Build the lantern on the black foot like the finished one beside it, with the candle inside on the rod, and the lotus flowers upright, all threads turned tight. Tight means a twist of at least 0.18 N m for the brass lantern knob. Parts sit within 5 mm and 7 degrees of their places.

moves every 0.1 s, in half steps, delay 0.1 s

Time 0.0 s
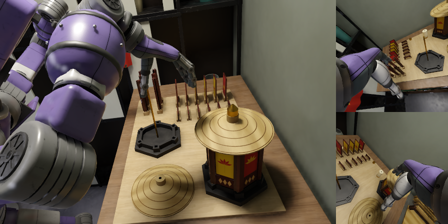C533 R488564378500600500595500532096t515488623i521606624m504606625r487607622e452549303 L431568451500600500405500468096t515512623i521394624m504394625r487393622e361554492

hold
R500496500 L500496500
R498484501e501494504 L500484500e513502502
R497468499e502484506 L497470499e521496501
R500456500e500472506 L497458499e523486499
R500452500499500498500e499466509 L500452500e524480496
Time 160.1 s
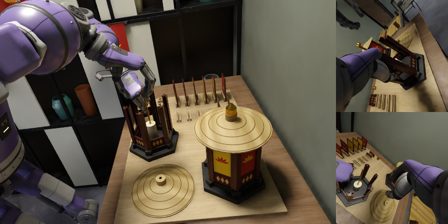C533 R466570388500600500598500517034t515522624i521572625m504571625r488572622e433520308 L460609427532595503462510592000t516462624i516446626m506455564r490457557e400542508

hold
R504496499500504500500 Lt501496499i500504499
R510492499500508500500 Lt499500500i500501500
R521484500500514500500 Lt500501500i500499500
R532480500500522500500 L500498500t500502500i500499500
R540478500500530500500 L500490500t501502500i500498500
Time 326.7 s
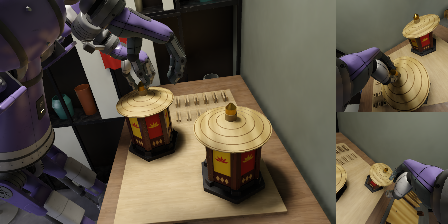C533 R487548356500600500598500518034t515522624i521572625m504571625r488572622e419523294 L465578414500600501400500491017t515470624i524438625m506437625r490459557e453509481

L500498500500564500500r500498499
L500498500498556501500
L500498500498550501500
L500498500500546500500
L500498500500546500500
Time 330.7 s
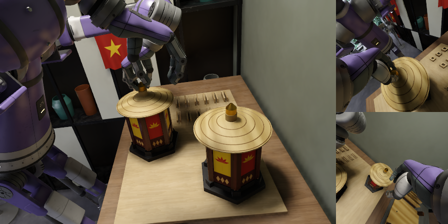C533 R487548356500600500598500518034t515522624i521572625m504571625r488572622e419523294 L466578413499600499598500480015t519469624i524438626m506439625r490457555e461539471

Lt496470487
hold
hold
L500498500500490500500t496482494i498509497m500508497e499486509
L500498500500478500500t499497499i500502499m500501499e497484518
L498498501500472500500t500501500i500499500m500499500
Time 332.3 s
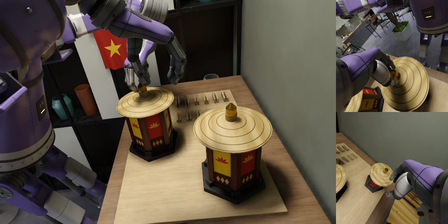C533 R487548356500600500598500518034t515522624i521572625m504571625r488572622e419523294 L465578413501600501548499588031t515476625i524431626m506431626r490460564e451536500

L500502500498404501500e462462544
L500500500500408500500
L500498500500414500500
L499498498497442499500
L500498500497476499500
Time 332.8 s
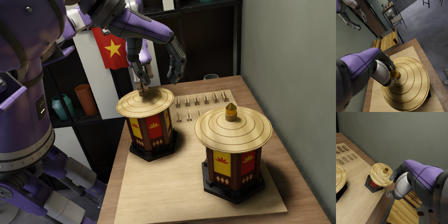C533 R486548356500600500598500518034t515522624i521572625m504571625r488572622e419523294 L465578413500600501462500593030t515476625i524431626m506431626r490460566e442526509

hold
hold
L499502498501500502500t500496500i500503500m500503500
L499504498501498504500t500493500i500506500m500506500
hold
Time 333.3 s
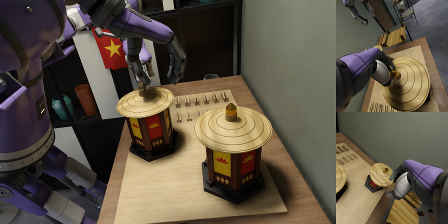C533 R487548356500600500598500518034t515522624i521572625m504571625r488572622e419523294 L465578413500600500458500591029t515475625i524431626m506431626r490460566e442526509

Lt500499500i500506500m500506500
Li500506500m500506500
Lt500497499i500502499m500501499
Lt501484496i499505498m500505497r500500499
Lt502472491i498510496m500510495r500500497
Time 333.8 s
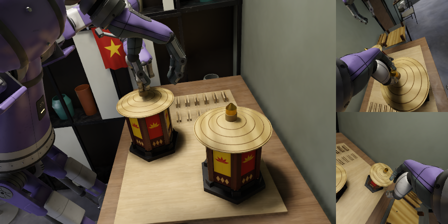C533 R487548356500600500598500518034t515522624i521572625m504571625r488572622e419523294 L465578413499600500457500590020t515473625i524438626m506438626r490460566e442526509

Lt504466486i498515494m499514493
Lr500500497
Li497516494m499515493r500500497
Lm500514494
L499498498499504498500r500500497
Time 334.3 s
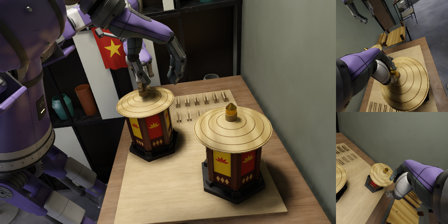C533 R487548357500600500598500518034t515522624i521572625m504571625r488572622e419523294 L465579414499600500457499590016t514469624i525438625m505438625r490460562e442526509

L499498498499512498500
L501498497499518498500r500499497
L501498497500520500500
L499498498500520500500
L499498498500520500500r500499499
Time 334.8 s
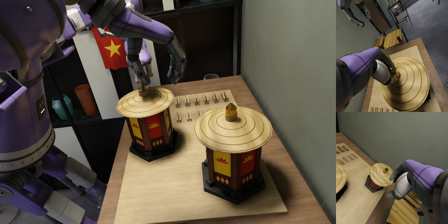C533 R487548357500600500598500518034t515522624i521572625m504571625r488572622e419523294 L466578414500600500467500594016t516469624i523437625m506439625r490459558e442527509

L499498498500518500500
L497498499500518500500t500469487i498517494m500512494r500499499
L497498499500520500500
L497498499500520500500
L497498497500520500500
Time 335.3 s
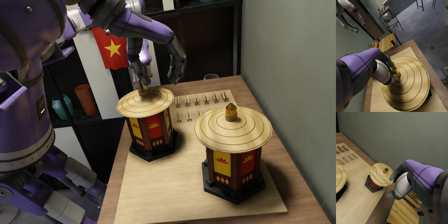C533 R487548357500600500598500518034t515522624i521572625m504571625r488572622e419523294 L466578414501600500483500599015t519469624i524437625m505440625r490458556e443529509

L497498497500520500500t496470487r500499499
L497498499500518500500
L497498499501512502500
L497498497501508502500
L497498499500508500500t494470487
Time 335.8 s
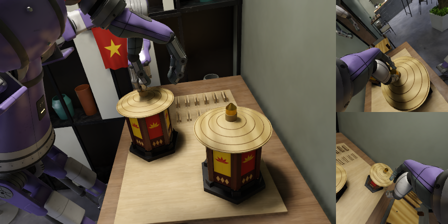C533 R487548356500600500598500518034t515522624i521572625m504571625r488572622e419523294 L466578414501600500498500600015t520469624i525437625m505440625r490457555e444531508

L497498499500508500500
L497498499501508502500
L497498499501506502500t493470488
L497498499500508500500
L495498497500508500500
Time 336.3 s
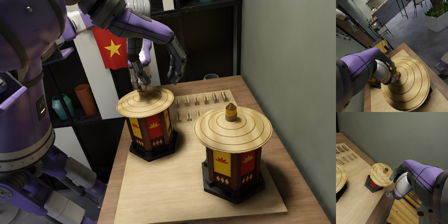C533 R487548356500600500598500518034t515522624i521572625m504571625r488572622e419523294 L466578414500600500503500600015t520468624i525437626m505440625r490457555e445532507

L497498499500508500500t492470487
L497498499501508502500
L497498499500508500500
L497498499500510500500
L497498499500514500500
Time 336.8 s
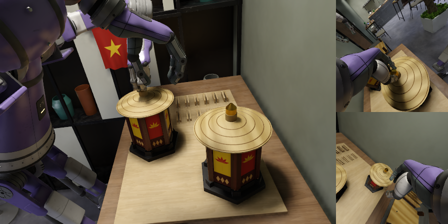C533 R487548357500600500598500518034t515522624i521572625m504571625r488572622e419523294 L466578414501600500509500600015t516469624i525437626m505440625r490457555e446533507

L497498499501516502500
L497498499501514502500
L497498497500510500500
L497498499500508500500
L497498499500508500500
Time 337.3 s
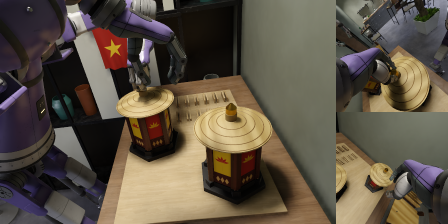C533 R487548357500600500598500518034t515522624i521572625m504571625r488572622e419523294 L466578414501600499520500598015t516469624i525437626m505440625r490457555e447534505

L497498499500508500500t495471487i496518493m501511495
L500500500500500500500
hold
hold
hold
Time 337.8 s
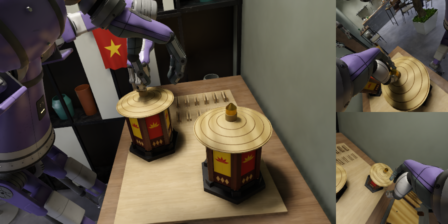C533 R487548356500600500598500518034t515522624i521572625m504571625r488572622e419523294 L466578414501600499521501598015t516469624i525437626m506440625r490457555e447535505

hold
Lt497475490i497516494m500509496
Lt498489497i499507498m500504498
Lt500501500i500499500m500499500
Lt500501500
Lt500502500i499498500m500498500
Lt499502500i500498500m500498500
Lt499504500i500496500m500495500r500500501
Lt499509500i499491500m501489500r500502505
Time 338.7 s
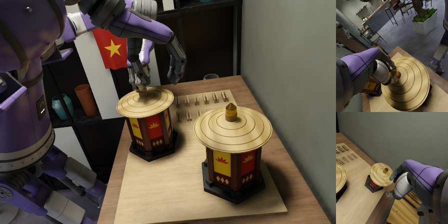C533 R487548356500600500598500518034t515522624i521572625m504571625r488572622e419523294 L466578414501600499521501598021t516472625i525434626m505437625r490457555e447535505

Lt499513500i499487500m501484500r500503506
Li499491500m501488500r500502508
Lm500494500
Lt500502500r500500504
Lr500500502
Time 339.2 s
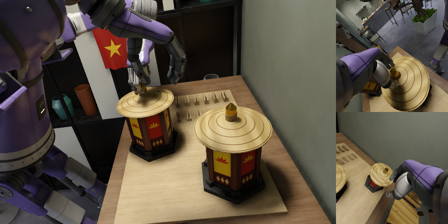C533 R487548356500600500598500518034t515522624i521572625m504571625r488572622e419523294 L466578414500600499522500598048t515485625i524422626m506422625r490460564e447535505

hold
Lr500500501
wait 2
L500490500
L501480502500498500500
L512464511500494500500
L528454522500488500500
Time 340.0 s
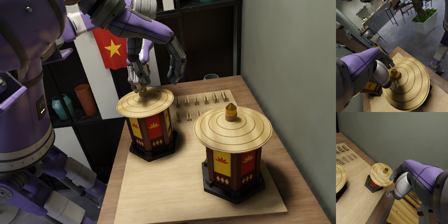C533 R487548356500600500598500518034t515522624i521572625m504571625r488572622e419523294 L466576414501600499521500598048t515485625i524422626m506422625r490460566e447534505

L549452541500480500500
L567458556501472502500e480480521
L578468567501468502500e480484521
L586478571502466499500e483492518
L586496571502466499500e486498515
